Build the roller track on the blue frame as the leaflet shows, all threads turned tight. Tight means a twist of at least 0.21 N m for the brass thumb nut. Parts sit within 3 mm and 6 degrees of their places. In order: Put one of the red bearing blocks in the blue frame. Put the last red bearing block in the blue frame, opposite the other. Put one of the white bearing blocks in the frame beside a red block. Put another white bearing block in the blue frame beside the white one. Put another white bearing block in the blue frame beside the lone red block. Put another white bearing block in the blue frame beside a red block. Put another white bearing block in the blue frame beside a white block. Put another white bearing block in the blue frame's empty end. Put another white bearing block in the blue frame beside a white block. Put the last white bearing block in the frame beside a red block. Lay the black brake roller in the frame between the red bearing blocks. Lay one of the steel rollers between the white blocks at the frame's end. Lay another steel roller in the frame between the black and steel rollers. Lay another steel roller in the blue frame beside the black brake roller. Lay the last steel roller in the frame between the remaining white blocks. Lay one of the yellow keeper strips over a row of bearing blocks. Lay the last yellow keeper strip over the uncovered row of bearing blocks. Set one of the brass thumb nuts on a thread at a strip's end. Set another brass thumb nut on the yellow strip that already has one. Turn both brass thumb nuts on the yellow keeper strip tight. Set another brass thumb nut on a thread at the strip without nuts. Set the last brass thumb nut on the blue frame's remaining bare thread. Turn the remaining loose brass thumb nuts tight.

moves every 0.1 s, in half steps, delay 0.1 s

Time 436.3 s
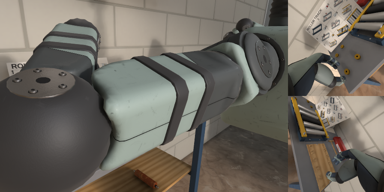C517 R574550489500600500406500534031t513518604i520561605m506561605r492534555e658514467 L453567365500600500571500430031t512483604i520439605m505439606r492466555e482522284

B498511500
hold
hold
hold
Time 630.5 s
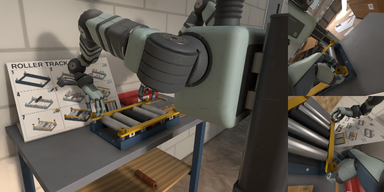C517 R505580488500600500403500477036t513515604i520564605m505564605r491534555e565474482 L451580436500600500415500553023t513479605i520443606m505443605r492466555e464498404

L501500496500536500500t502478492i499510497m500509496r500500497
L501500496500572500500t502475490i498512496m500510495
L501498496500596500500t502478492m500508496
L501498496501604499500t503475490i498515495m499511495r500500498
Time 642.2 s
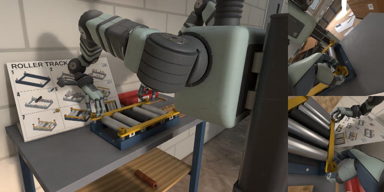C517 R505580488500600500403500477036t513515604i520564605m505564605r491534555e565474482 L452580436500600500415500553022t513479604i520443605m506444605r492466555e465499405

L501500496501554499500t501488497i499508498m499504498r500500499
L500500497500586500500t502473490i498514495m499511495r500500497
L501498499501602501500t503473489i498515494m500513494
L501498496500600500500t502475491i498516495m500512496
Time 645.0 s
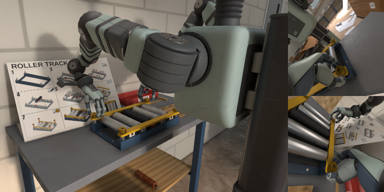C517 R505580488500600500403500477036t513515604i520564605m505564605r491534555e565474482 L451580436500600500414500551034t512484604i520438605m505437605r492466555e464499405

L503500497500506500500t500497500i500505500m500504500
L503498497500510500500t500501500m500502500
L501498496500522500500t501488496i499507498m500504498r500500499
L501500496500554500500t503473490i498513496m499511495r500500498
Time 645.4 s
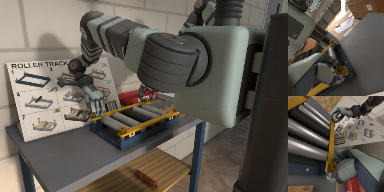C517 R505580488500600500403500477036t513515604i520564605m505564605r491534555e565474482 L452580436501600500418501557022t512479604i520444606m505444605r492466555e466499407

L500500497501586501500t503472489i498514495m499512495
L501498496500602500500t503475490r500500498
L501498496500598500500t503475490i498515495r500500498
L500498497500562500500r500500498
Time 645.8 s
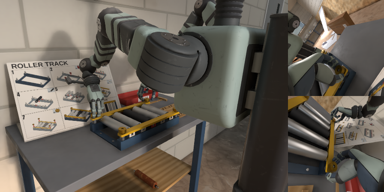C517 R505580488500600500403500477036t513515604i520564605m505564605r491534555e565474482 L452580436500600500457500590018t513476604i520444605m504446604r492466553e478495413

Lt502476491r500500498
L499498496
Lt502475490r500500498
L500498497500500500500
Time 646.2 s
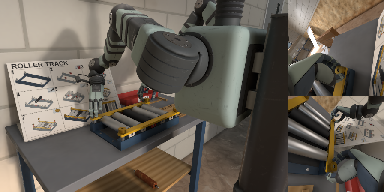C517 R505579488500600500403500477036t513515604i520564605m505564605r491534555e565474482 L452580436500600499483501599018t513476604i520444605m504447604r492466551e484493415

hold
Lt501482494i498511497m501507497r500500499
L499498496501502501500t500494498i499504499m500503499
Lt500501500i500499500m499500500r500500501
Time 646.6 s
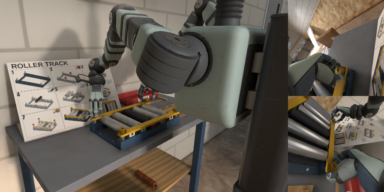C517 R505580488500600500403500477036t513515604i520564605m505564605r491534555e565474482 L452580436500600499484501599018t513476604i520444605m504446604r492466549e484493415

L500498497500496500500m499500500r500500501
L500498497500484500500i500499500m500499500
L500500497500446500500t500501500
L500500497501408501500t500502500i500497500m500497500
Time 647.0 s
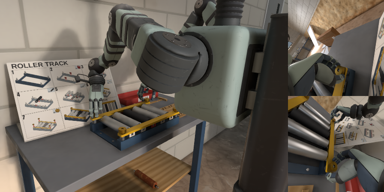C517 R505580488500600500403500477036t513515604i520564605m505564605r491534555e565474482 L452580436500600500476500597022t513478604i520442605m504445605r492466550e481494414

L500502497500388500500t500507500i500493500m501492500r500500502e408532456
L500500497501392499500t500508500m501491500r500500504
L500498494500432500500t500505500i500496500m501494500r500500504
L503496494500474500500i500500499r500500503
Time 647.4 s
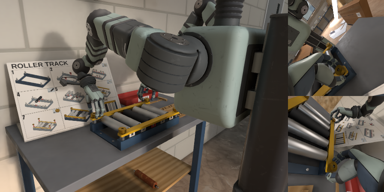C517 R505580488500600500403500477036t513515604i520564605m505564605r491534555e565474482 L451580436500600500416500554035t512484604i520435606m504437605r492466552e464499404

Li500501500r500500502
hold
hold
L500500497
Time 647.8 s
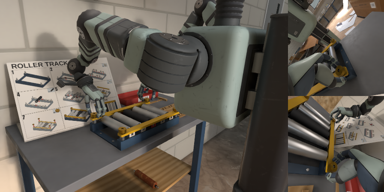C517 R505580488500600500403500477036t513515604i520564605m505564605r491534555e565474482 L452580436500600500413500550037t512485604i520436605m505436605r492466555e463499404

L500500497500502500500t500497501i500504500m501503501
L501500496500504500500t500493501i500507500m501506501
L503498497500504500500t500490500i500506500m500509500
L503498497500504500500t500495500i500506500m500506500
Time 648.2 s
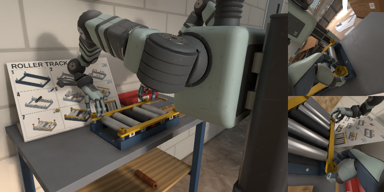C517 R505580488500600500403500477036t513515604i520564605m505564605r491534555e565474482 L451580436500600500414500551032t512483605i520439606m505438606r492466555e464499404

L501498496500508500500t500495500i500505500m500506500
L501498496500514500500t501490497i499505498m500504498
L501500496500536500500t503476491i498511496m499510495r500500498
L501500496501572499500t503472488i498514495m499511494
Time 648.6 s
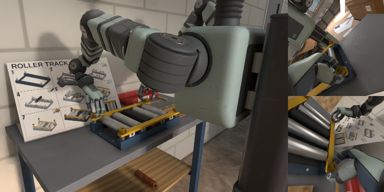C517 R505580488500600500403500477036t513515604i520564605m505564605r491534555e565474482 L452580436500600500419500559020t513477605i520443605m505445605r492466555e467498407

L501498496501596499500t502478491i499512496m500508496r500500497
L501498496500606500500t502474489i499515495m500510496
L500498494500584500500t501472487i498517494m500511495r500500498
L497496494501542501500t500471487i498519494m500512495r500500498
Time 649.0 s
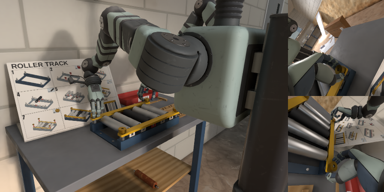C517 R505580488500600500403500477036t513515604i520564605m505564605r491534555e565474482 L452580436501600499474501597018t516475604i519442605m504447604r492466552e483493415

Li499518494m500510496r500500498
L496498496t497472488m500509496r500500498
Lt497474489i499517495m501508497r500500498
L497498497500500500500t498486496i498509498m501504498r500500499
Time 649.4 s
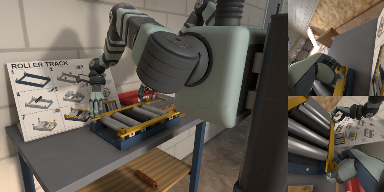C517 R505579488500600500403500477036t513515604i520564605m505564605r491534555e565474482 L452580436500600500484500599018t516476604i520443605m504448604r492466550e484492415

L499498496500502500500t501500500i498499500m500501500r500500501
L499498496500500500500t501501500i499499500m500500499
L499498496501492501500i499499500
L499500496501462501500t500500499i499499500m500499500
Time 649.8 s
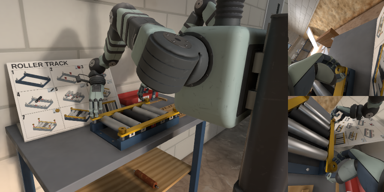C517 R505580488500600500403500477036t513515604i520564605m505564605r491534555e565474482 L452580436501600499485501599021t517478604i520441606m504446605r492466550e484492415

L499500496501420501500t500501500
L497500497500414500500t500504500i500495500m500495500
L499500496499450499500t498508500i501494500m501491500r500500503
L503498497t497507500i501496500m501490500r500500504
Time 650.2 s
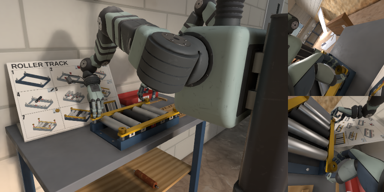C517 R505580488500600500403500477036t513515604i520564605m505564605r491534555e565474482 L451580436500600500445500584025t516479604i519440606m504444605r492466550e475496411

Lt497504500m501494500r500500504
Li500501499m501499500
hold
Li500501500m500501501r500500501
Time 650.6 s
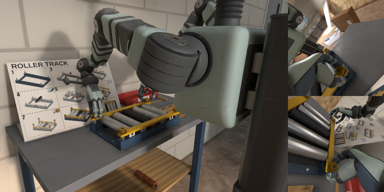C517 R505579488500600500403500477036t513515604i520564605m505564605r491534555e565474482 L452580436500600500440501580037t513486604i520436605m505435605r492466554e473496411

hold
Le507518510
Le507526513
Rt500501500i500499500m500498500 Lt499499500i500502500m500502500e513528516
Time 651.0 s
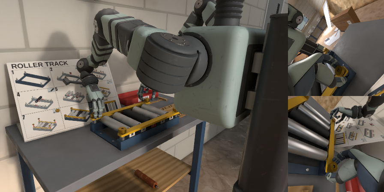C517 R505580488500600500403500477036t513515604i520564605m505564605r491534555e565474482 L451580436500600500440501580036t513486604i520437605m505436605r492466555e474497412

R501498499500502500500t500504500i500495500m500495500 Lt499495500i500505500m500505500
R501500496500504500500t500508500i500492500m500492500 L503498497500504500500t499492500i500508500m500508500
R501498496500504500500t500510500i500490500m500495500 Lt500490500i500505500m500506500
R501498496500504500500t500504500i500495500m500499500 L501498496501504501500t500494501i500506500m500506500
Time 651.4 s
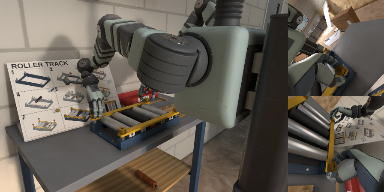C517 R505580488500600500402500479029t513518604i520560605m505560606r491534555e565474482 L452580436501600500441501581028t512482604i520441606m505441606r492466555e475500413

R501500499500506500500t500503500i500500499 L501498496501504501500t500497500i500500499m500505499
Rt500504499i499495499m500495499 L501498496500506500500t501490497i499508498m500506498r500500499
R501500499500504500500t502519494i498488497m500488496r500500498 L501500496500506500500t503476490i498514495m500511494r500500498
R501498499500506500500t504531486i497481494m500482492 L501500496500506500500t503473488i498516495m500512494
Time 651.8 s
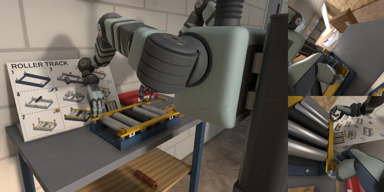C517 R505580488500600500402500482022t512523604i520557605m505559606r491534555e565473482 L452580436500600500444500583020t512477605i520443605m505445606r492466555e476499413

R501498499501512499500t505535482i497480492m499480491r500500497 L501498496500510500500t503476490i499514496m500511495r500500497
R503498500501520499500i497480492m499480491 L501498496500518500500t503475490i498516495m499512495
R503498500501524501500r500500498 L501498496500522500500t504472488i498517495m499513495r500500498
R503498500501524501500t506533483r500500498 L500498494500522500500t503469485i497519493m499514493r500500498
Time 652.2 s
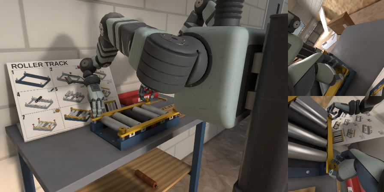C517 R505580488500600500400500492018t511526604i522554605m505558605r491534552e565472481 L452580436500600500452500588017t513476604i520444605m505447604r492466552e478499414

R501498499501524499500t506531485i495482493m499481491r500500498 L500498497500522500500t503466483i498520492m500514493r500500498
R501498499501524499500t506528487i495484494m499482492r500500498 L499498496501522501500t502468485i498519493m501512494r500500498
R501498501501524499500t507525489i496485495m499484494r500501498 L499498496501524501500t501470487m501511495r500500498
R501498501500524500500t509523490i497486495m499484494r500501498 L499498496500524500500t500472488i498518494r500499498
